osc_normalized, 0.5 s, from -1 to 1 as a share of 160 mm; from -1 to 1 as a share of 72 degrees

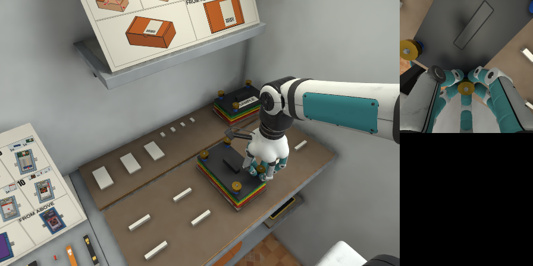R 407 -66 103, 0 0 -100, -26 -96 0, 23, tips 0 -21 147, 18 -6 147, 11 15 147, -11 15 147, -18 -6 147. Base. Camera 186 309 648, 57 -42 -70, -60 -80 -1

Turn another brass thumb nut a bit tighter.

[0.005, -0.001, 0.000, -0.001, 0.001, -0.185, 0.97, 0.000, 0.138, -0.072, -0.146, 0.049, -0.118, -0.097, -0.131, -0.114, 0.093, -0.133, -0.117, 0.145, 0.048, -0.112, 0.000, 0.000, 0.000]
